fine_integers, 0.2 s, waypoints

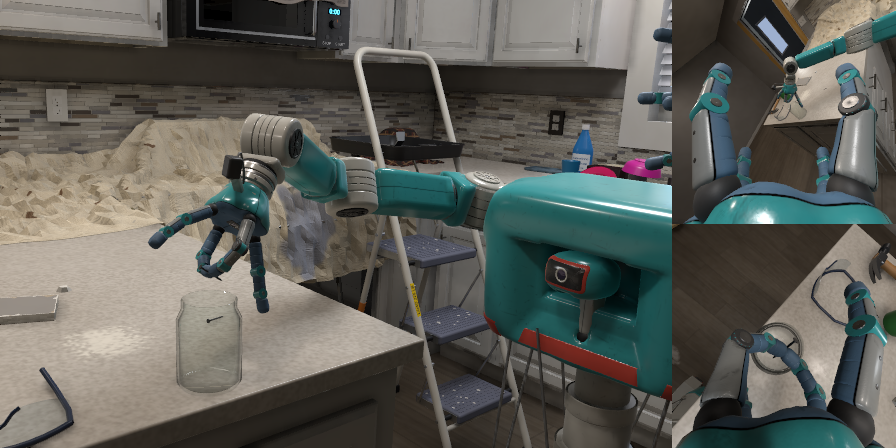R 742 -137 138, 61 31 -73, 7 -94 -34, 0, tips 0 -6 110, 79 0 120, 0 5 110, -85 0 117. L 336 185 367, 58 -81 -7, -81 -59 2, 126, tips 0 73 123, 73 0 123, 0 -73 123, -73 0 123. Camera 1111 541 372, -62 -75 -21, -77 63 4
74232,-13662,13775,-26332,655,-9244,0,0,-555,11031,7937,0,11961,0,477,11039,-8505,0,11749,33633,18500,36691,17247,-8557,15876,12610,0,7274,12311,7281,0,12307,0,-7282,12307,-7282,0,12307

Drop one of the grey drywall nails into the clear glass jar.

74462,-13285,13514,-26410,644,-9190,0,0,-659,10984,7943,0,11955,0,528,11039,-8605,0,11749,33586,18510,36695,17237,-8562,15883,12610,0,7274,12311,7282,0,12307,0,-7282,12307,-7282,0,12307
